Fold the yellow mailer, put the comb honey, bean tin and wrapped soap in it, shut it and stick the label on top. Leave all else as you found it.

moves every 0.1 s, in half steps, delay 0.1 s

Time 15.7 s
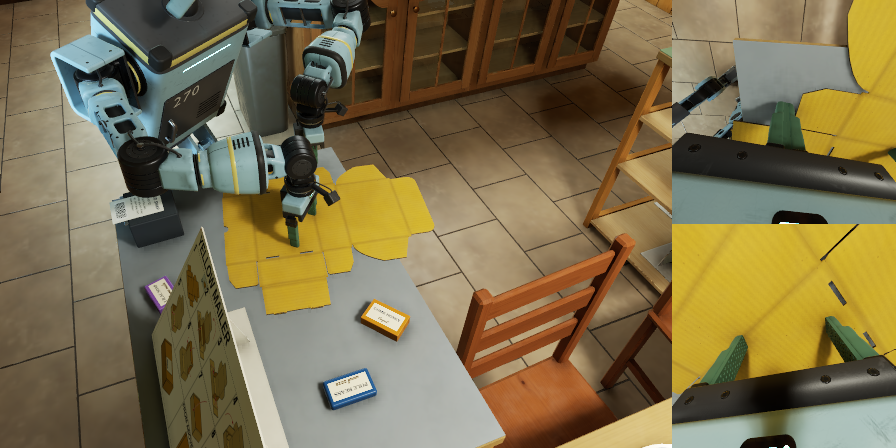C546 R481733472501600500468500405099e405675460 L483734534500600500519500402000e509662605

hold
hold
R500524500 L501502489
R500526500 L501500480
L501494480499500501500
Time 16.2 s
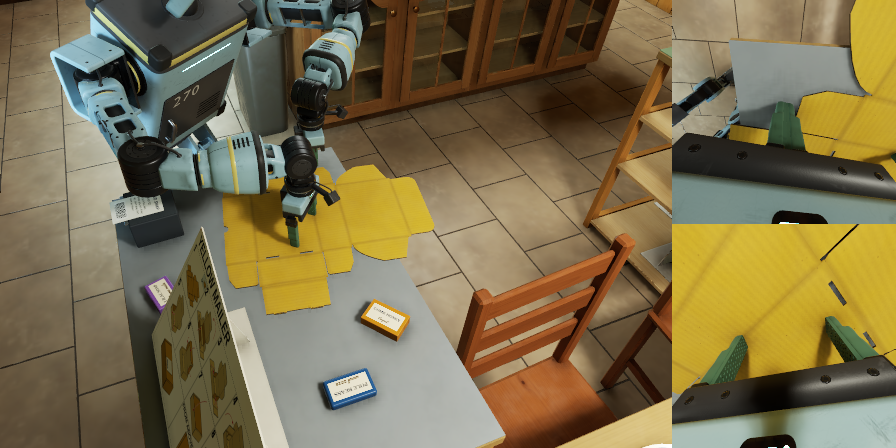C546 R481733472501600500468500405099e405675460 L483735533500600500519500402000e509662604

R500528500 L502488490496500501500
L503480492490500498500
L503476492487500498500
L504476489
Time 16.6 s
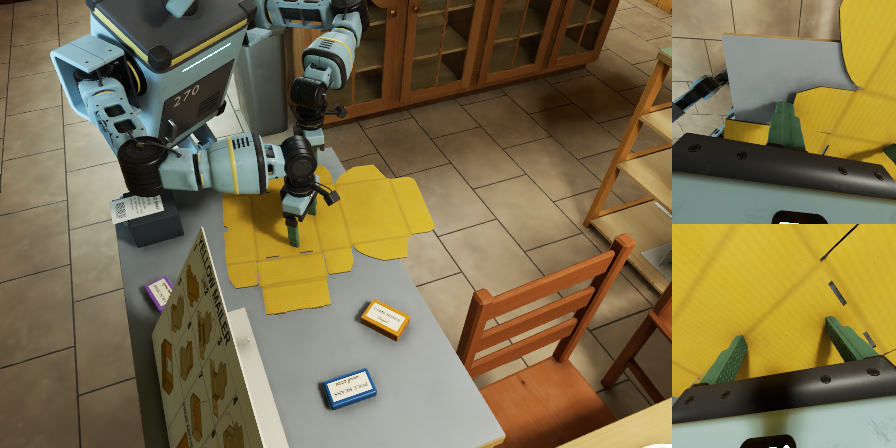C546 R481733472501600500468500405099e405675460 L482734532500600498519498402000e508661604

L504478489
L503484497503500500500
L500498506506500500500
L501524510507500502500
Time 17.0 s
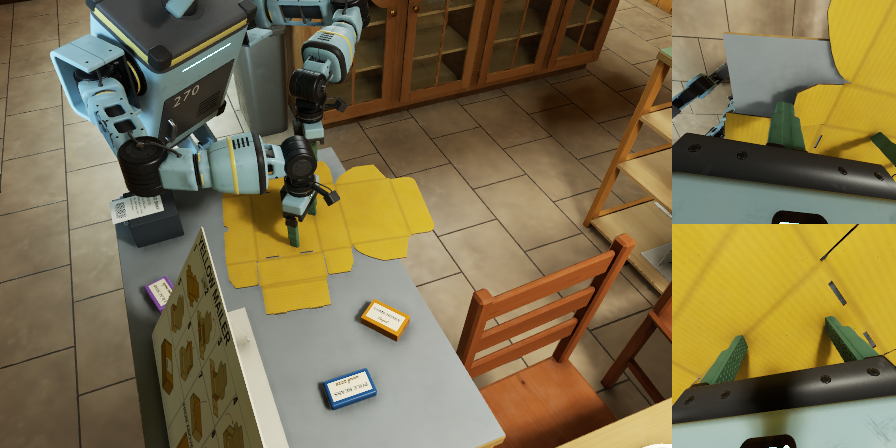C546 R481733472501600500468500405099e405675460 L483729531501600494520494402000e509659605

L501544510508500503500
L501534504
hold
hold
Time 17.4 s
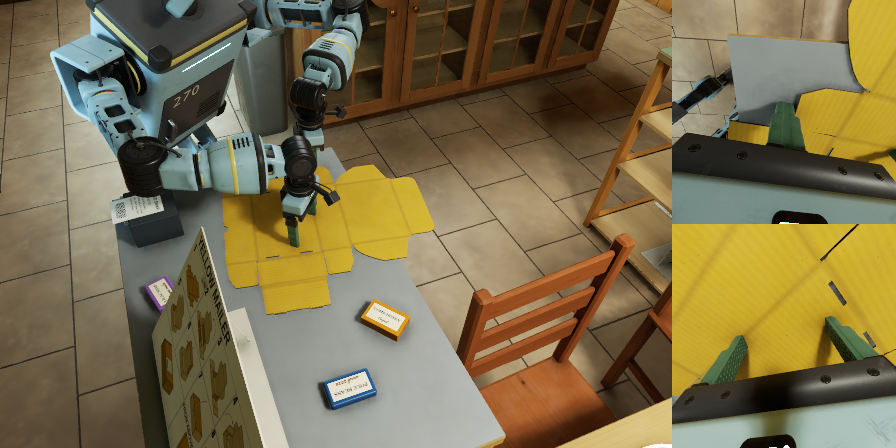C546 R481733472501600500468500405099e405675460 L482735533500600500520500402000e509663604

hold
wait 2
L506502495
hold
hold
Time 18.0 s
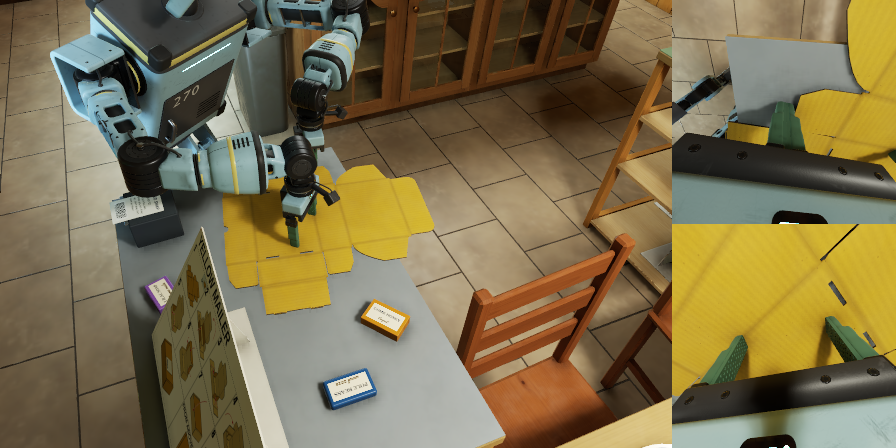C546 R481733472501600500468500405099e405675460 L482735533500600500520500402000e509663604

L503502497
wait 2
L503502492
L504500486499500499500
L504492486486500496500
L507480486471500494500e512486538
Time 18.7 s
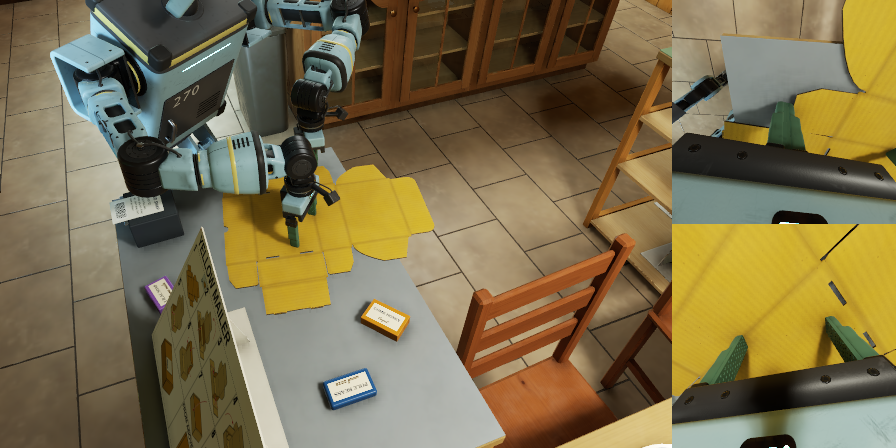C546 R481733472501600500468500405099e405675460 L483735532500600500520500402000e508663603

L507470483462500493500e514482549
L507468478462500493500e513486548
L509474474465500494500
L511476467466500492500
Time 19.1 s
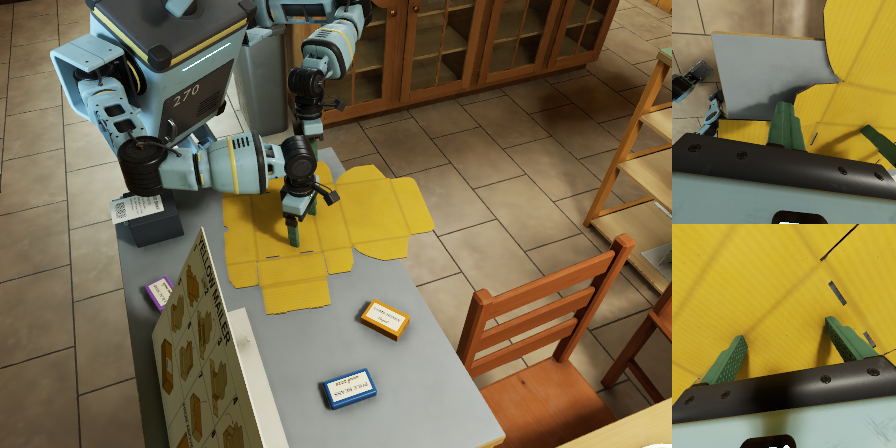C546 R481733472501600500468500405099e405675460 L483730530504598479519479404000e511660612

L513484457466500492500
L511488453469500495500
L511490453
L511496453500500500500
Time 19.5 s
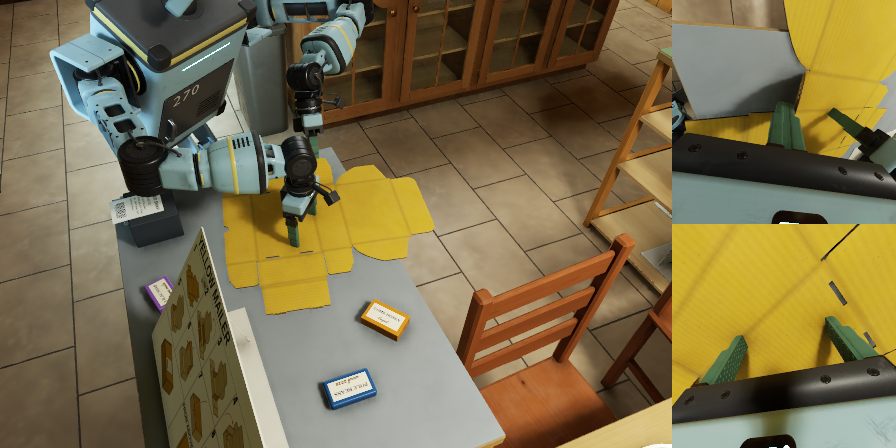C546 R481733472501600500468500405100e405675460 L485725522509588454517453413000e512662616

L512504447508500501500
L512512447510500502500e483496448
L511520453507500502500
L511526461504500502500
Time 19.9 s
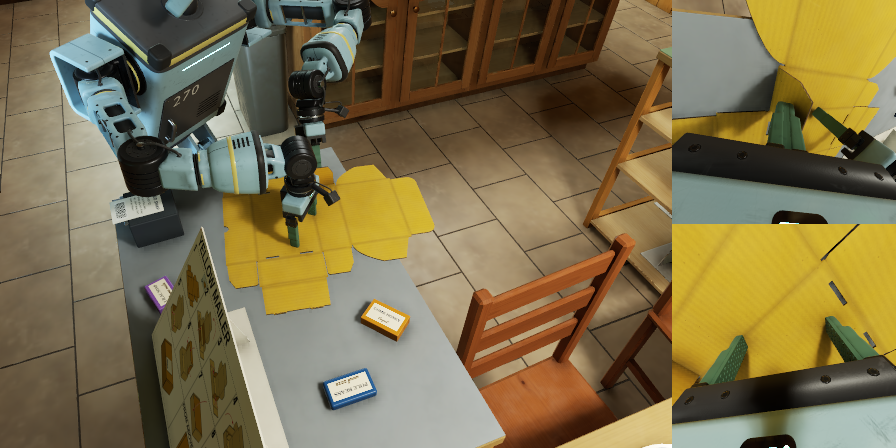C546 R481733472501600500468500405100e405675460 L486725512509590456517456412000e509662606

L510530469
L509532476
L507526483501500499500
L505520490
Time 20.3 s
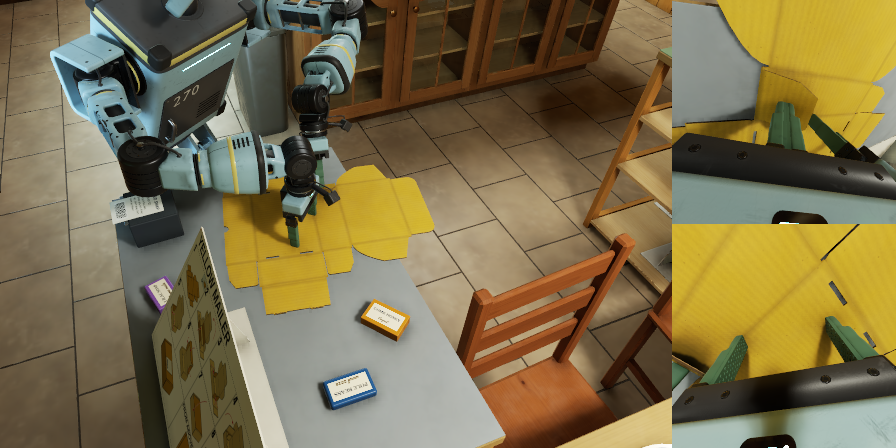C546 R481733472501600500468500405100e405675460 L488730505508590458518457411000e507665600

hold
hold
L503504497
hold
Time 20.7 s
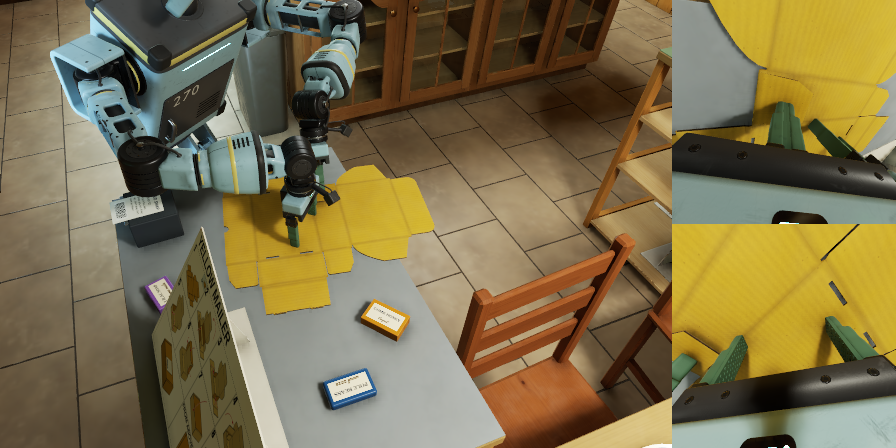C546 R481733472501600500468500405100e405675460 L488733504509591458517458411000e507667598

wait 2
R500520500
R500486500
R496446498
R476420494500504500500
R451426490500510500500 L502496496
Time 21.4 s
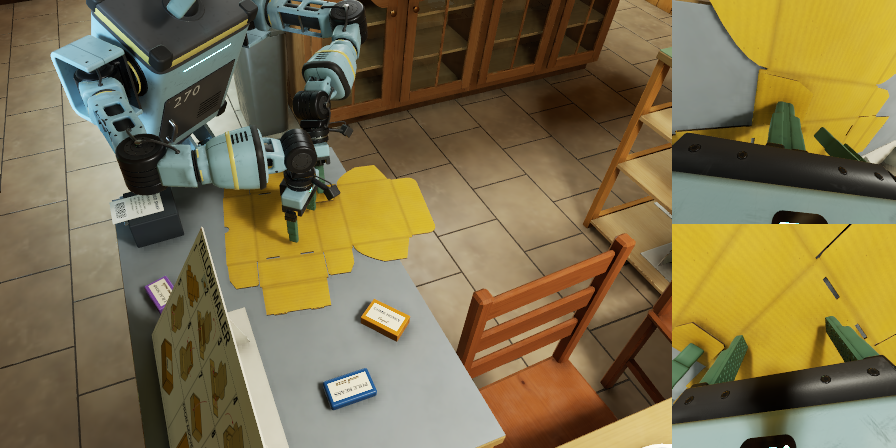C546 R481729472500600500468500405100e405673460 L489733504508591459517458411000e507667599

R424446484500516500500e428470464 L505466469
R406458479500518500500e413472462 L510434448504500502500
R398462475501520501500 L504422475524498506500
R397462477501520501500 L493426519543500510540
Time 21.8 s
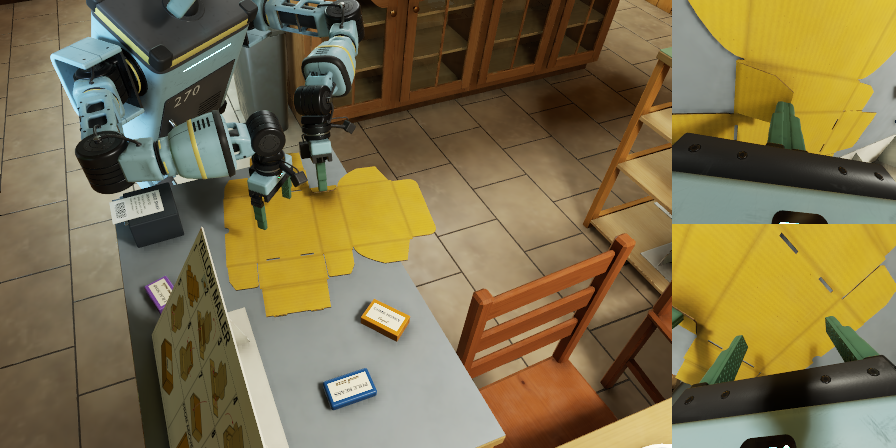C546 R466715469501600499458500409100e390666453 L490726498508591460518459410000e504664594

R398462478501520501500 L484448554547500511500
R405464480501520501500 L483474571543500510500
R441480488 L489510563532500506500e499490501
R480494496 L493540544520500504500
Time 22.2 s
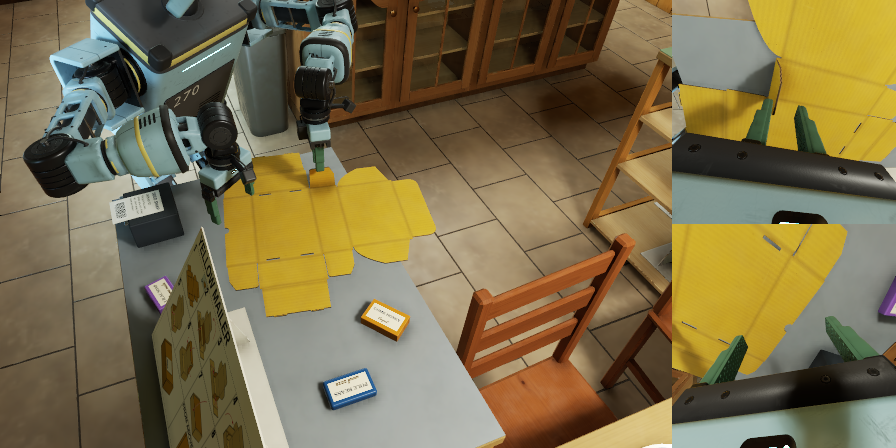C546 R442706464501600500444501417100e369664448 L487714508501600494520493402036e499656588

L499562523510500502500
R503500500499500501500 L501568507503500500460
L499546501
L499516501500500500500
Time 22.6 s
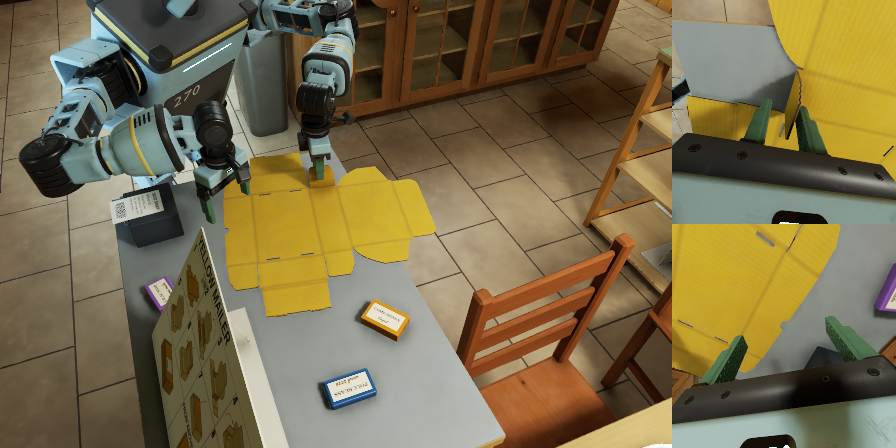C546 R441706464500600500444500417100e367663447 L487727513500600500520500402024e500661588

hold
R500502500
hold
hold
hold
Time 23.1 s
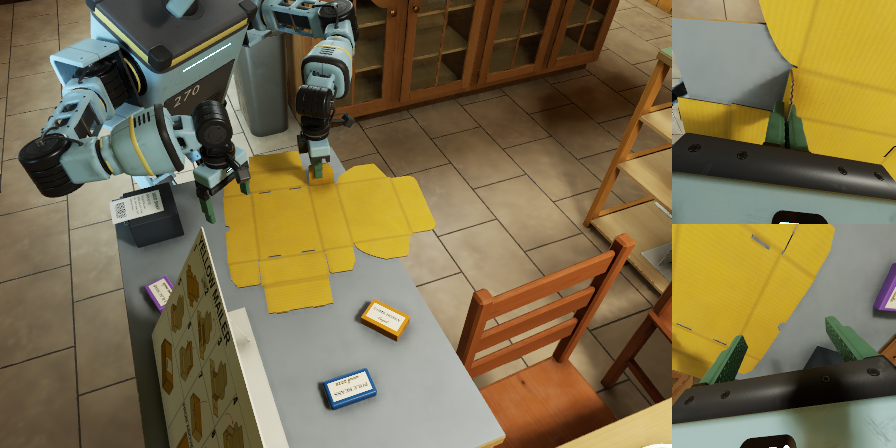C546 R441706464500600500444500417100e367663447 L487727513500600500519500402002e501662588

hold
hold
L499502501
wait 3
L515502508500510500500
L530502516500522500500
